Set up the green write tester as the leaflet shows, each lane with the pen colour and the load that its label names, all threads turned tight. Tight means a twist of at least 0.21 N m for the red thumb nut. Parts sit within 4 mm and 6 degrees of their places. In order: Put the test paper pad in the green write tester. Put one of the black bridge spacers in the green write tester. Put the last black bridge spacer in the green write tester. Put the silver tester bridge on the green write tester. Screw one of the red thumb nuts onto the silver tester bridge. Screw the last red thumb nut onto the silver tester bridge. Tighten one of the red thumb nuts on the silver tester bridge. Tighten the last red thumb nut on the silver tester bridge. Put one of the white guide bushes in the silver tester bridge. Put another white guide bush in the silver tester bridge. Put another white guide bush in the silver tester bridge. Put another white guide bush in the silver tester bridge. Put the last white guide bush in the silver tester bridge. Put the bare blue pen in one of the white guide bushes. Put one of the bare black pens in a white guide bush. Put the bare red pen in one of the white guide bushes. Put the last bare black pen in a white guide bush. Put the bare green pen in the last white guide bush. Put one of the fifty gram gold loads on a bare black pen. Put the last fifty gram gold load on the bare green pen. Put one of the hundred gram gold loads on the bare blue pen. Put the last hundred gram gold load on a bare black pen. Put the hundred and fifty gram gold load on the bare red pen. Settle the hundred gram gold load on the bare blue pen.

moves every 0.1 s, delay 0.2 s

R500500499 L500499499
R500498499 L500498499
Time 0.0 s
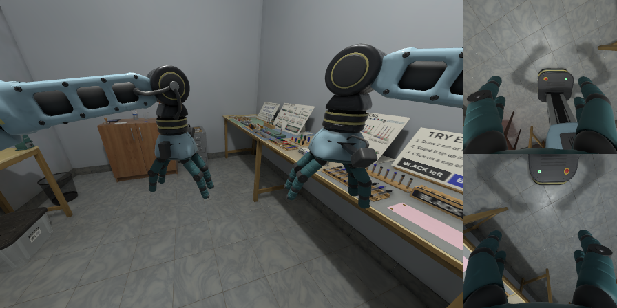C522 R548549316500600500402500517112t519434631i519566631m481566631r481434631e590510253 L470554328500600500599500483112t519566631i519434631m481434631r481566631e413514279 E510523

R500494499e499495501 L500494499e501495501
R500488499e500488501 L500488499e501488501
R500481499e500481501 L500481499e500481501
R500475498e500476501 L500475499e501476501
R500469499e499474501 L500469499e502473501
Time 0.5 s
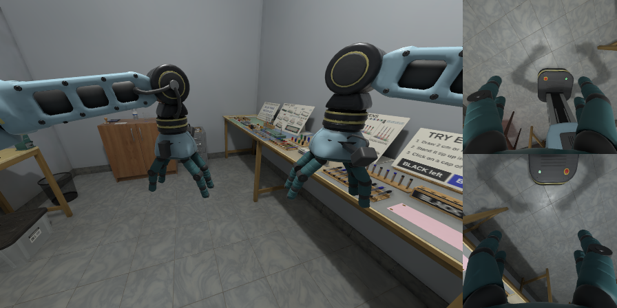C522 R548549316500600500402500517112t519434631i519566631m481566631r481434631e589509253 L470554328500600500599500483112t519566631i519434631m481434631r481566631e413514279 E510523

R500466499e498472501 L500466499e503471500
R500468499e498472501 L500468499e502472500
R500471499e499473501 L500471498e501473501
R500472499e500473501 L500472499e501473501
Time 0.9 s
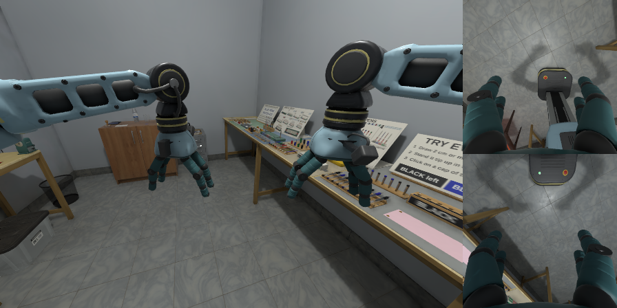C522 R548548316500600500402500517112t519434631i519566631m481566631r481434631e589509253 L470553328500600500599500483112t519566631i519434631m481434631r481566631e414514279 E510523

R500472499e500473501 L500472499e501473501
R501473499e500473501 L500473499e501473501
R501473499e500473501 L500473498e501473501
R500472499e500473501 L500472499e501473501
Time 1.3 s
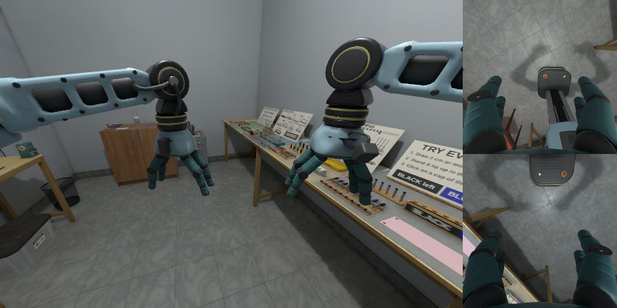C522 R548547316500600500402500517112t519434631i519566631m481566631r481434631e589509253 L470552328500600500599500483112t519566631i519434631m481434631r481566631e414514279 E510523

R500472498e500473501 L500472499e501472501
R500472498e500473501 L500472499e501473501
R500473499e500473501 L500473499e501473501
R500472499e499473501 L500472498e501473501
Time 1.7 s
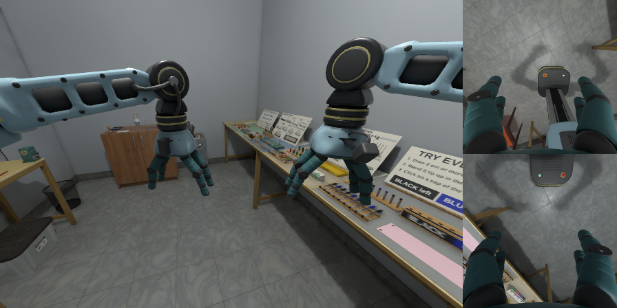C522 R548547316500600500402500517112t519434631i519566631m481566631r481434631e589509253 L470552328500600500599500483112t519566631i519434631m481434631r481566631e414514279 E510523

R500473499e500473501 L500473499e501473501
R500473499e500473501 L500473499e501473501
R500473499e500473501 L500473499e501473501
R500473499e500473501 L500473498e501473501
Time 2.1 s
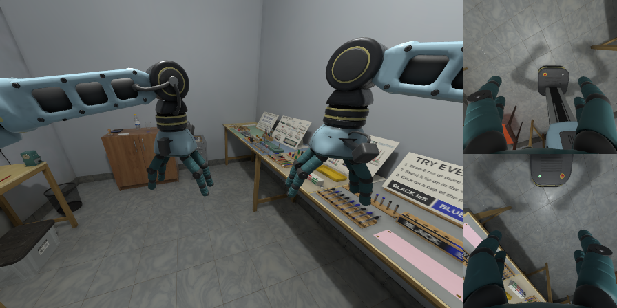C522 R548547316500600500402500517112t519434631i519566631m481566631r481434631e589509253 L470552328500600500599500483112t519566631i519434631m481434631r481566631e414514279 E510523

R500476498e501474501 L500476498e500474501
R500482498e502477501 L500481499e499477501
R501489498e501485501 L500488499
R501494499
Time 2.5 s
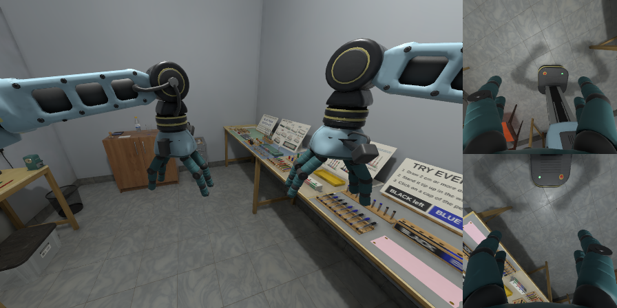C522 R548548316500600500402500517112t519434631i519566631m481566631r481434631e589509253 L470553328500600500599500483112t519566631i519434631m481434631r481566631e413514279 E510523

hold
hold
hold
hold
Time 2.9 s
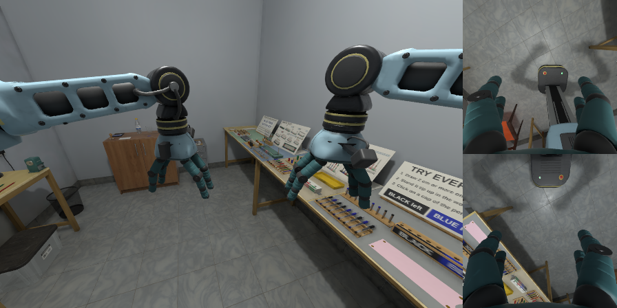C522 R548549316500600500402500517112t519434631i519566631m481566631r481434631e590510253 L470554328500600500599500483112t519566631i519434631m481434631r481566631e413514279 E510523

B501501500
B502502499
B505504497
B508507496
R499500500 L500500500 B511510495
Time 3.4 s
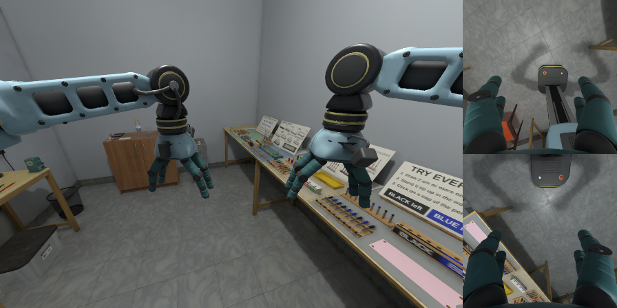C522 R548549316500600500402500517112t519434631i519566631m481566631r481434631e589510253 L470554328500600500599500483112t519566631i519434631m481434631r481566631e413514279 E510523

B513512493
B516514492
B519516491
B521518490
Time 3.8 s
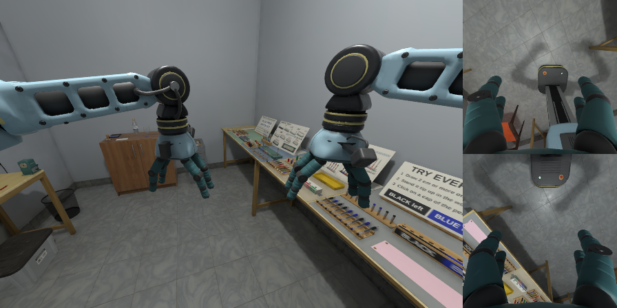C522 R548549316500600500402500517112t519434631i519566631m481566631r481434631e589510253 L470554328500600500599500483112t519566631i519434631m481434631r481566631e413514279 E510523

B523521488
B526523487
B529525485
B531527484
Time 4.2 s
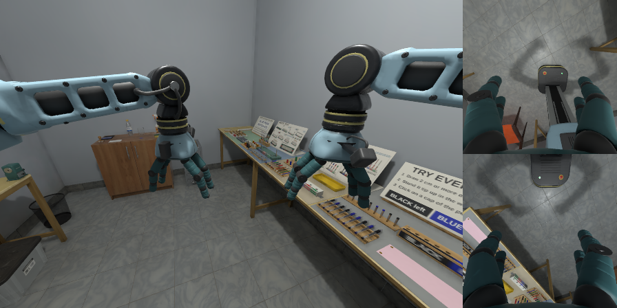C522 R548549316500600500402500517112t519434631i519566631m481566631r481434631e589510253 L470554328500600500599500483112t519566631i519434631m481434631r481566631e413514279 E510523

B533529484
B535531483
B537533481
B540534480
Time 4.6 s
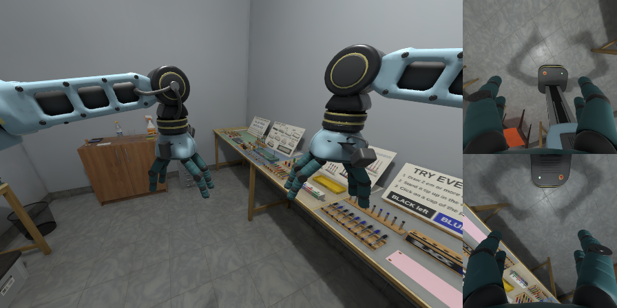C522 R548549316500600500402500517112t519434631i519566631m481566631r481434631e589510253 L470554328500600500599500483112t519566631i519434631m481434631r481566631e413514279 E510523

B542536479
B544538478
B545540477
B547541477
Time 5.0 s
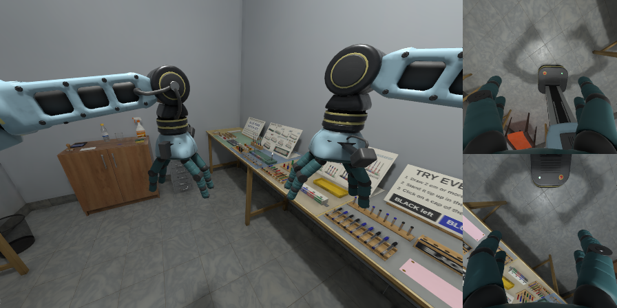C522 R548549316500600500402500517112t519434631i519566631m481566631r481434631e589510254 L470554328500600500599500483112t519566631i519434631m481434631r481566631e413514279 E510523

B549542476
B551543475
B552544474
B553546474
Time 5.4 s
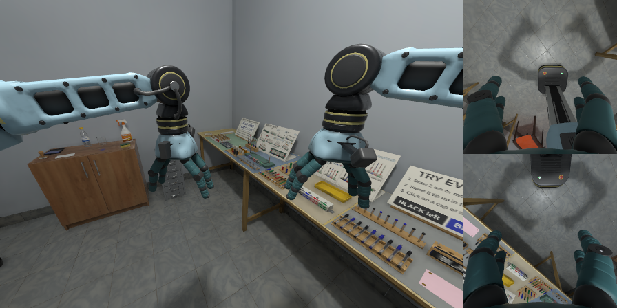C522 R548549316500600500402500517112t519434631i519566631m481566631r481434631e590510253 L470554328500600500599500483112t519566631i519434631m481434631r481566631e413514279 E510523

B555547473
B556548472
B557548472
B558549472
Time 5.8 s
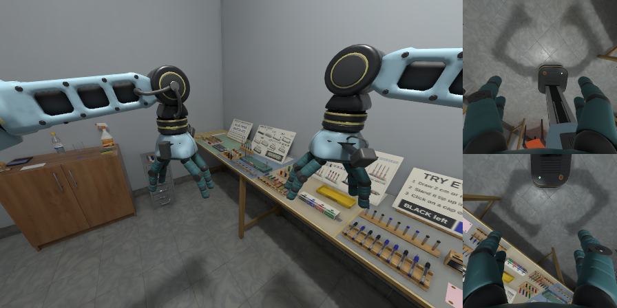C522 R548549316500600500402500517112t519434631i519566631m481566631r481434631e589510253 L470554328500600500599500483112t519566631i519434631m481434631r481566631e413514279 E510523

B559550471
B559551470
B559551470
B560551471
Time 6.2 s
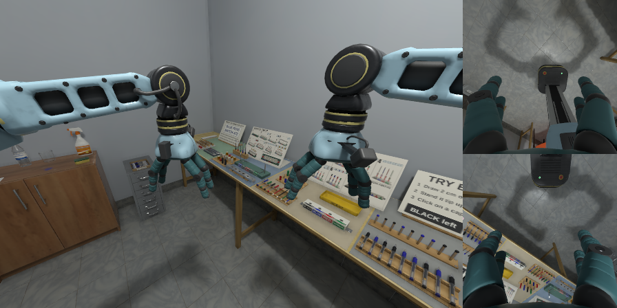C522 R548549316500600500402500517112t519434631i519566631m481566631r481434631e589510253 L470554328500600500599500483112t519566631i519434631m481434631r481566631e413514279 E510523

B561551471
B561552470
B560552470
B560552470
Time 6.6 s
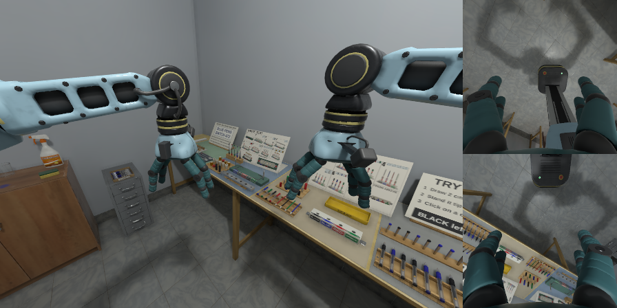C522 R548549316500600500402500517112t519434631i519566631m481566631r481434631e590510253 L470554328500600500599500483112t519566631i519434631m481434631r481566631e414514279 E510523

B560551470
B560551470
B560551471
B560550471
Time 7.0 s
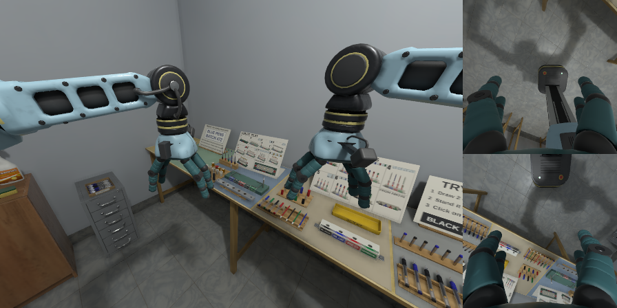C522 R548549316500600500402500517112t519434631i519566631m481566631r481434631e590510253 L470554328500600500599500483112t519566631i519434631m481434631r481566631e414514279 E510523

B559550471
B557549471
B556548472
B555547473
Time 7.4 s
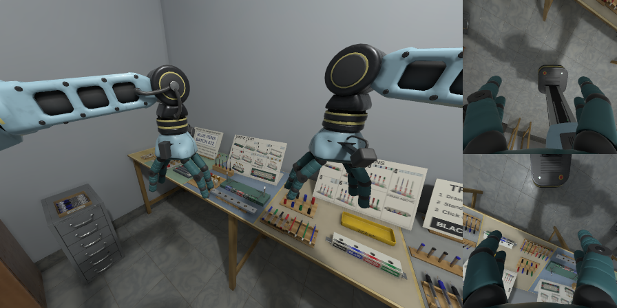C522 R548549316500600500402500517112t519434631i519566631m481566631r481434631e590510253 L470554328500600500599500483112t519566631i519434631m481434631r481566631e414514279 E510523

B554547473
B553546474
B552544474
B550543475
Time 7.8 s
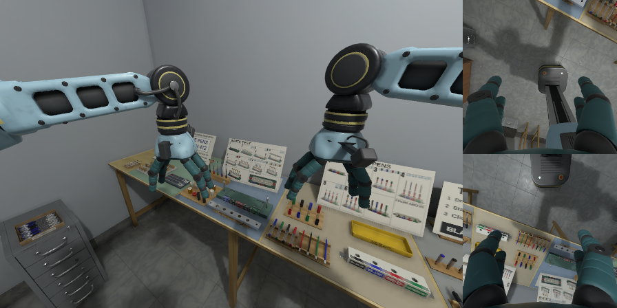C522 R548549316500600500402500517112t519434631i519566631m481566631r481434631e590510253 L470554328500600500599500483112t519566631i519434631m481434631r481566631e413514279 E510523

B549542476
B547540477
B545539478
B543537479
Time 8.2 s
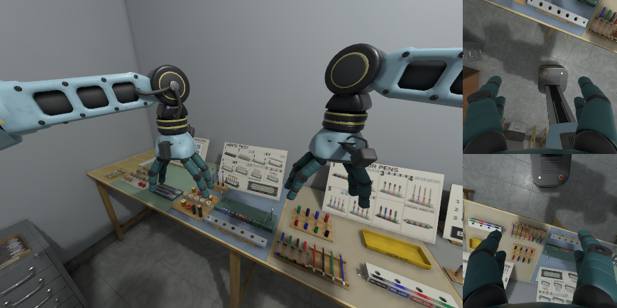C523 R548549316500600500402500517112t519434631i519566631m481566631r481434631e590510253 L470554328500600500599500483112t519566631i519434631m481434631r481566631e413514279 E510523

B541536479
B539534480
B537532481
B535530483
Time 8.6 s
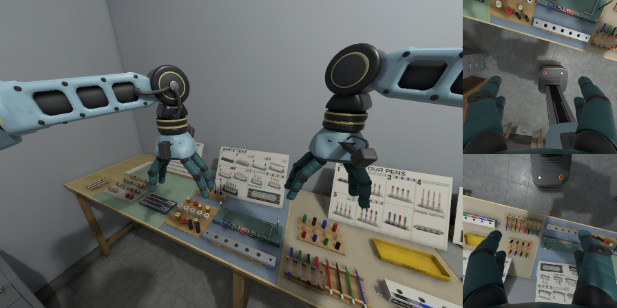C523 R548549316500600500402500517112t519434631i519566631m481566631r481434631e590510253 L470554328500600500599500483112t519566631i519434631m481434631r481566631e414514278 E510523

B532528484
B530527485
B528524486
B525522487
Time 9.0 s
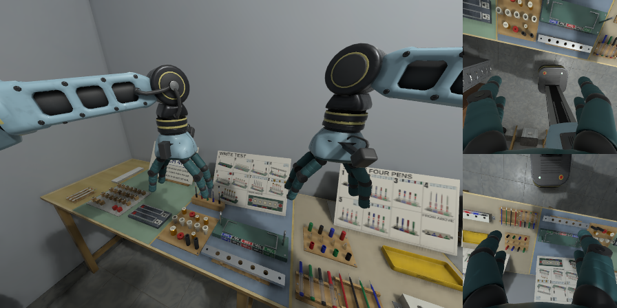C523 R548549316500600500402500517112t519434631i519566631m481566631r481434631e590509253 L470554328500600500599500483112t519566631i519434631m481434631r481566631e413514278 E510523

B523520489
B520518490
B518516491
B515513492
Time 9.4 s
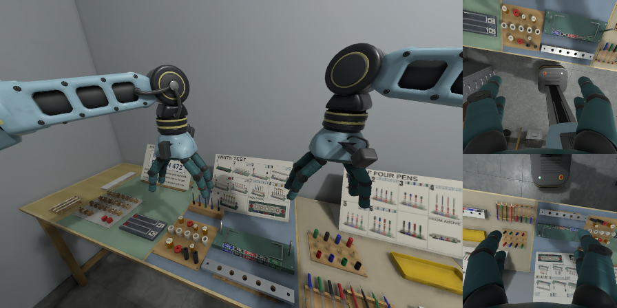C523 R548549316500600500402500517112t519434631i519566631m481566631r481434631e590509253 L470554328500600500599500483112t519566631i519434631m481434631r481566631e413514278 E510523

B512511494
B510509496
B507507497
B504504497
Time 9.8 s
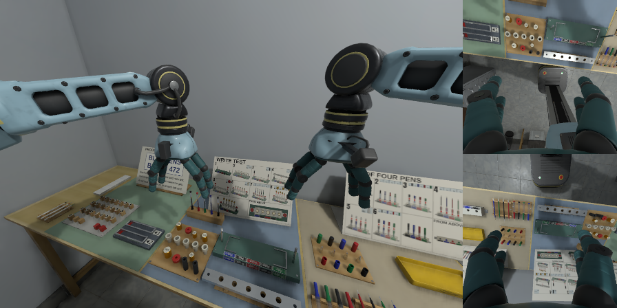C523 R548549315500600500402500517112t519434631i519566631m481566631r481434631e590509252 L470554328500600500599500483112t519566631i519434631m481434631r481566631e413514278 E510523

hold
hold
hold
hold
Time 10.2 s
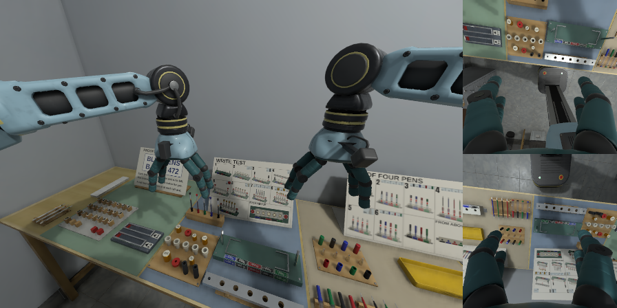C523 R548549315500600500402500517112t519434631i519566631m481566631r481434631e590509252 L470554328500600500599500483112t519566631i519434631m481434631r481566631e413514278 E510523

hold
hold
hold
hold
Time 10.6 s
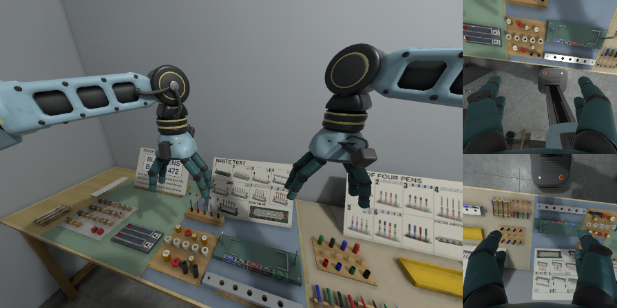C522 R548549316500600500402500517112t519434631i519566631m481566631r481434631e589510253 L470554328500600500599500483112t519566631i519434631m481434631r481566631e413514279 E510523

E500502
E503519
E508548
E513578
E516595
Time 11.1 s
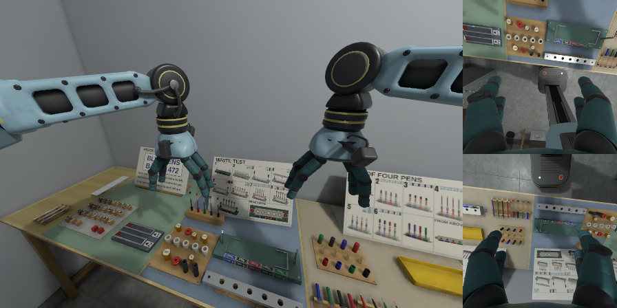C523 R548549316500600500402500518112t519434631i519566631m481566631r481434631e589509253 L470553328500600500599500483112t519566631i519434631m481434631r481566631e413514279 E511523

E515590
E511563
hold
hold
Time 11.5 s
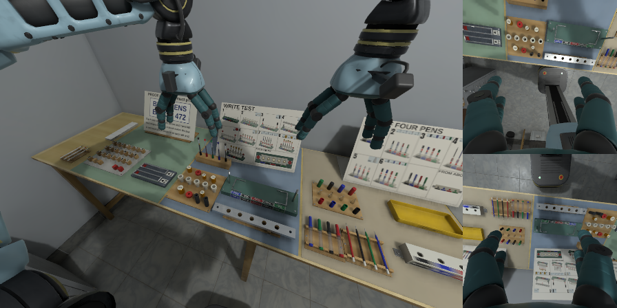C543 R553541315500600500403500523112t519434631i519566631m481566631r481434631e591501250 L476546332500600500597500477112t519566631i519434631m481434631r481566631e416506286 E514543

hold
hold
hold
hold
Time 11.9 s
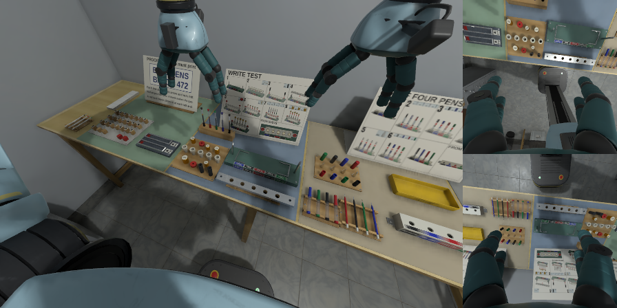C550 R555538316500600500403500525112t519434631i519566631m481566631r481434631e591499250 L478543334500600500597500475112t519566631i519434631m481434631r481566631e418503289 E515550

hold
B501503499
B502508498
B504515496
B506522494
B508529491
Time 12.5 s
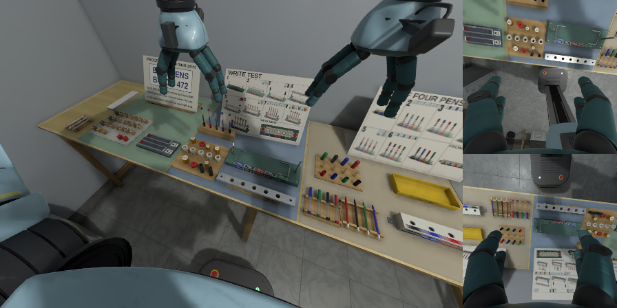C550 R555538316500600500403500525112t519434631i519566631m481566631r481434631e591499250 L478543334500600500597500475112t519566631i519434631m481434631r481566631e417503290 E515550

B510536490
B512542488
B514547487
B515552485
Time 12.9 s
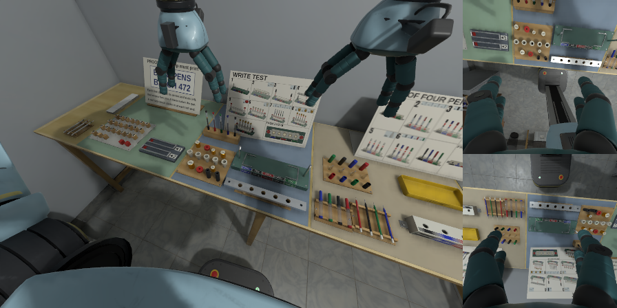C550 R555538316500600500403500525112t519434631i519566631m481566631r481434631e593499250 L478543334500600500597500475112t519566631i519434631m481434631r481566631e419503288 E515550

B516556484
B518560482
B519564482
B519567481
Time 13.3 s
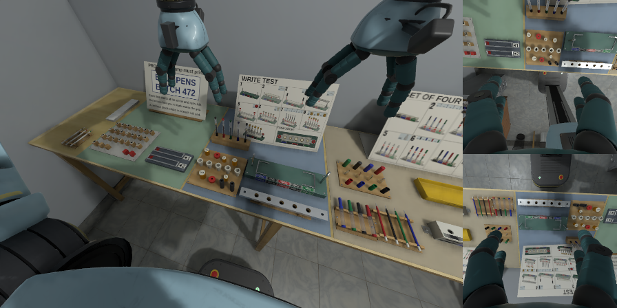C550 R555538316500600500403500525112t519434631i519566631m481566631r481434631e594499249 L478543334500600500597500475112t519566631i519434631m481434631r481566631e420503288 E515550

B520569480
B521570480
B521571480
B520571480
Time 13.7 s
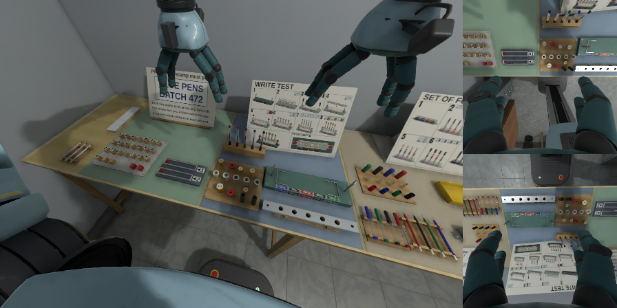C550 R555538316500600500403500525112t519434631i519566631m481566631r481434631e594499249 L478543334500600500597500475112t519566631i519434631m481434631r481566631e421503287 E515550

B520570480
B520568480
B520566481
B519563482
